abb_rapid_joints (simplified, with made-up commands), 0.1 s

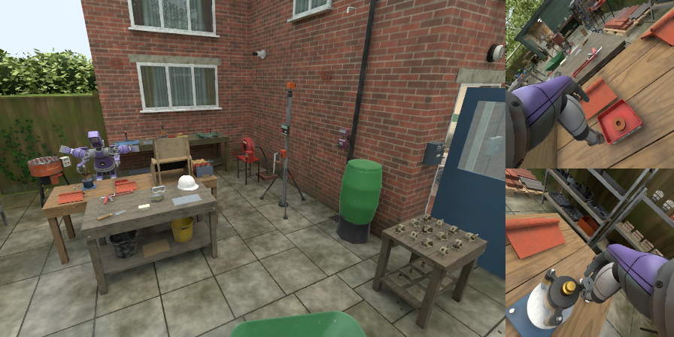R joints 156 32 -117 112 90 -102 140, 492 -177 975, 0 -1 -100, 36 -93 0, 26, tips 15 26 124, 24 67 125, 6 67 125, -10 40 59. L joints 138 66 -87 127 69 -85 60, 494 232 1004, 3 9 -100, -100 -1 -3, 49, tips 15 -3 124, 15 -90 125, 6 -44 74, -10 -40 66. Torso joints 336. Base. Camera 4045 544 2097, -85 40 -34, 42 91 1
T_ROB_R: MoveAbsJ [155.8,32.4,-116.9,112.5,89.7,-102.3,139.7], v10, fine, tool0;
T_ROB_R: g_MoveTo 25.5;
T_ROB_R: Set_thumb [14.7,26.3,124.5];
T_ROB_R: Set_index [23.9,66.5,125.2];
T_ROB_R: Set_middle [5.8,67.2,125.1];
T_ROB_R: Set_ring [-9.8,40.5,58.9];
T_ROB_L: MoveAbsJ [137.6,66.1,-87.0,127.3,68.8,-85.0,59.9], v10, fine, tool0;
T_ROB_L: g_MoveTo 49.5;
T_ROB_L: Set_thumb [15.3,-2.5,124.4];
T_ROB_L: Set_index [15.5,-90.4,125.2];
T_ROB_L: Set_middle [6.5,-43.5,74.3];
T_ROB_L: Set_ring [-10.3,-40.3,66.1];
Set_torso [335.8];
Set_base [0.0,0.0,0.0];

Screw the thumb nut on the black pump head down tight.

T_ROB_R: MoveAbsJ [155.4,42.7,-113.2,123.2,76.6,-94.1,116.9], v500, fine, tool0;
T_ROB_R: g_MoveTo 21.8;
T_ROB_R: Set_thumb [14.7,30.3,124.5];
T_ROB_R: Set_index [23.9,63.6,125.2];
T_ROB_R: Set_middle [6.8,64.2,125.1];
T_ROB_R: Set_ring [-9.8,40.5,65.9];
T_ROB_L: MoveAbsJ [137.9,65.9,-86.8,127.2,69.0,-85.2,59.9], v20, fine, tool0;
T_ROB_L: Set_thumb [15.2,-2.6,124.4];
T_ROB_L: Set_index [15.5,-90.6,125.2];
T_ROB_L: Set_middle [6.4,-43.6,74.3];
T_ROB_L: Set_ring [-10.3,-40.2,66.2];
Set_torso [334.0];
Set_base [0.0,0.1,0.0];
